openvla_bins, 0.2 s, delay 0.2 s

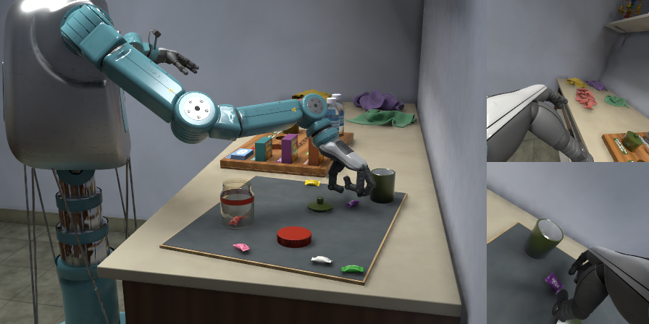R 250 81 1303, 2 96 28, 77 16 -62, 21, tips 17 21 107, 17 72 107, 7 43 74. L -192 -332 2003, 81 58 -1, -22 28 -94, 96, tips 15 12 123, 21 -106 124, 4 -106 125. Base. Camera 484, -2 -96 -28

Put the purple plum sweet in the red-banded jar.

129 135 131 128 128 128 56 128 128 128 128 128 128 128 128 128 128 128 128 128 128 128 255 128 128 128 128 128 128 128 128 128 128 128 128
